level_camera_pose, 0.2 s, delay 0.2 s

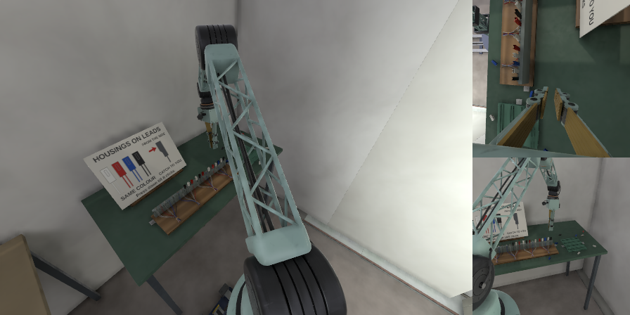R -146 713 975, 7 98 -20, -70 19 69, 19. Camera 820, 0 64 76, 100 0 0
R464678494507598480430519569019

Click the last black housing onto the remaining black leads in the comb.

R473686513494597477409504541019
